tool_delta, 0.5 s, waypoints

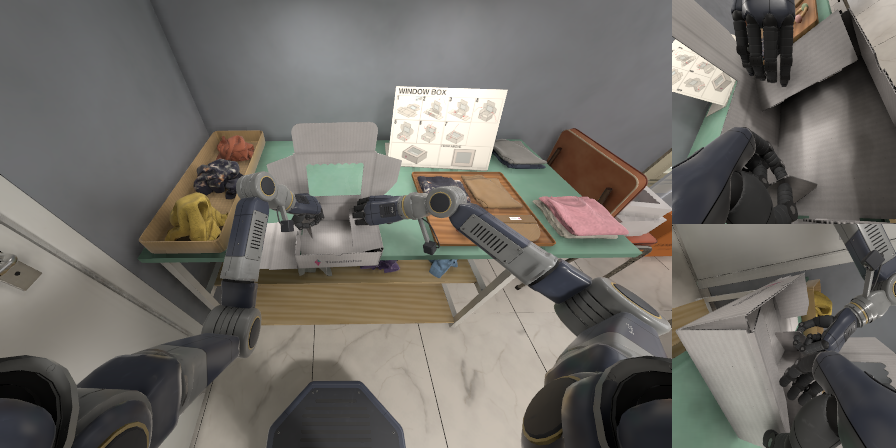R 103 504 466, -12 75 65, -99 -1 -16, 48, tips 15 18 125, 21 86 126, 4 76 126, -13 76 121, -28 78 109. L -81 540 466, -5 99 12, -88 1 -47, 0, tips 18 -37 106, 20 -50 107, 6 -45 62, -10 -43 56, -22 -42 51. Base. Head 0 49. Camera 585, 0 75 66, 100 0 0

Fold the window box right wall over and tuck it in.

R505499509500500500489t500505500i500494500m500493500r500496500l500496500 L501500506500501500501t501486492i503515488m500500501r500501500l500500500 B500500500
